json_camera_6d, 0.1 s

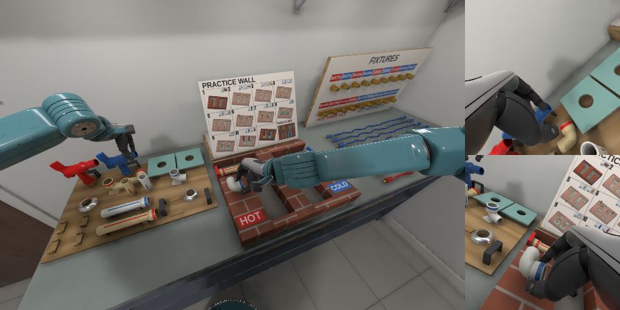R 27 96 498, -34 72 61, -30 -70 65, 17, tips 15 24 124, 15 67 125, 7 45 63. L -342 -8 525, 0 73 68, 32 65 -69, 16, tips 15 -25 124, 15 -69 125, 7 -43 74. Base. Head 0 43. Camera 509, 0 -73 -68
{"right": {"position": [0.027, 0.096, 0.498], "rotation": [-0.890, -0.035, -0.454, -0.304, -0.697, 0.650], "gripper": 0.017, "thumb": [0.015, 0.024, 0.124], "index": [0.015, 0.067, 0.125], "middle": [0.007, 0.045, 0.063]}, "left": {"position": [-0.342, -0.008, 0.525], "rotation": [0.946, -0.225, 0.233, 0.324, 0.646, -0.691], "gripper": 0.016, "thumb": [0.015, -0.025, 0.124], "index": [0.015, -0.069, 0.125], "middle": [0.007, -0.043, 0.074]}, "base": [0.000, 0.000, 0.000], "head": [-0.002, 0.751]}

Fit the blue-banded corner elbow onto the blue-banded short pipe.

{"right": {"position": [0.029, 0.097, 0.498], "rotation": [-0.891, -0.034, -0.453, -0.306, -0.692, 0.654], "gripper": 0.002, "thumb": [0.016, 0.036, 0.122], "index": [0.017, 0.057, 0.123], "middle": [0.007, 0.045, 0.063]}, "left": {"position": [-0.342, -0.008, 0.525], "rotation": [0.946, -0.225, 0.234, 0.325, 0.646, -0.691], "gripper": 0.017, "thumb": [0.015, -0.025, 0.124], "index": [0.015, -0.068, 0.125], "middle": [0.007, -0.043, 0.074]}, "base": [0.000, 0.000, 0.000], "head": [-0.001, 0.751]}
